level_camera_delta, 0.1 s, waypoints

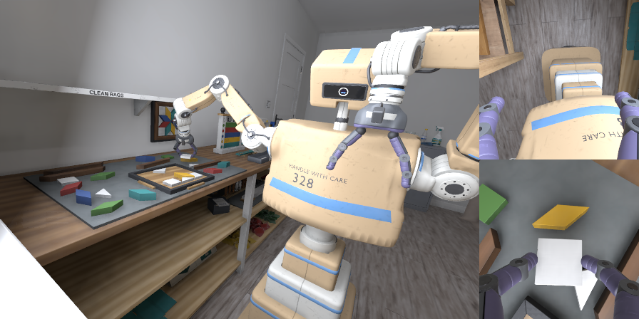R -263 298 1185, 0 86 51, 100 0 1, 50, tips 0 -33 146, 0 33 146. L 295 113 466, 0 100 0, -83 0 55, 126, tips 0 75 146, 0 -74 147. Base. Camera 1145, 3 24 97, 99 -11 0

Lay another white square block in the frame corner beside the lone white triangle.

R480507388499550500485t500504499i500492498 L500500500500499500500 B500500500
